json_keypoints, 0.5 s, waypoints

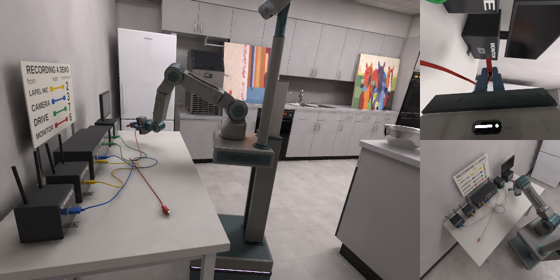R 711 -179 105, 87 -46 -16, 20 3 98, 10. Base. Camera 212 1207 470, -2 -96 -29, -100 -1 8
{"arm": {"points": [606.2, -124.3, 124.7, 708.1, -179.8, 90.7, 714.0, -178.8, 120.1]}, "base": [0.0, 0.0, 0.000]}

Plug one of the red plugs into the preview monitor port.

{"arm": {"points": [660.4, -122.9, 101.3, 761.3, -183.0, 74.4, 765.2, -181.8, 94.4]}}
